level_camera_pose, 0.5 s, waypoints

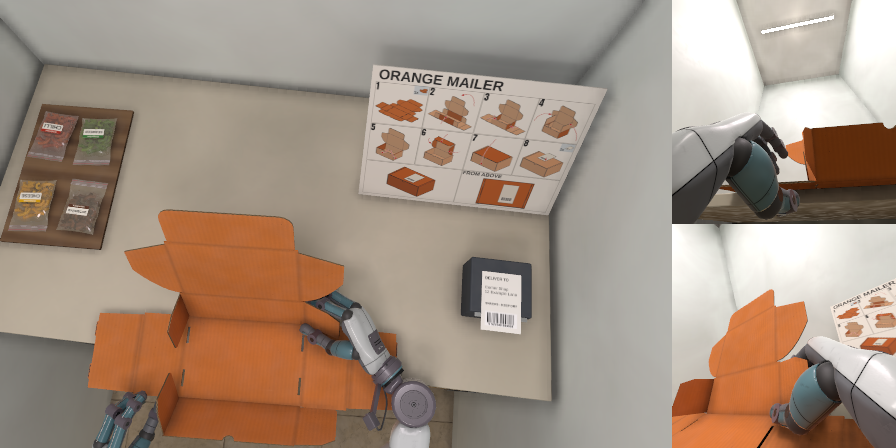R -53 978 121, -86 41 31, 5 -54 84, 26, tips 25 34 153, 30 81 154, 6 81 154. L -369 1010 -39, 45 5 89, 26 95 -18, 43, tips 22 -20 153, 30 -96 154, 6 -71 146. Base. Camera 1895, 0 95 31, 100 0 0
R487745280414541531505446584026t500500500i500500500m500500500 L408752240545505589526595482043t500500500i500500500m500500500 B500500500

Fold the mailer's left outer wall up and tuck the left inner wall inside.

R487745280415542531504446584029t497497500 L407751239545505589526595481055i500501500m500476508
